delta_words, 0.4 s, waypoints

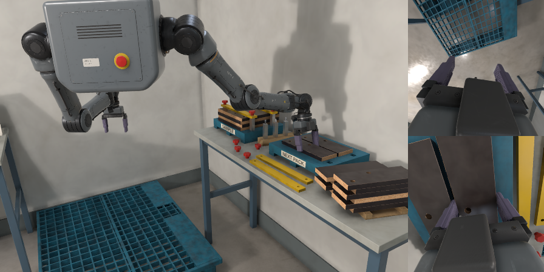R 449 572 1390, 11 97 -24, -89 -1 -45, 88. L -487 524 1624, 0 100 0, 100 0 -6, 94. Base. Camera 1501, -2 34 94, 100 5 0

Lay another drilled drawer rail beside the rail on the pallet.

R right 25 up 1 away 13 tipaway 0 close 10 L right 1 B500500500
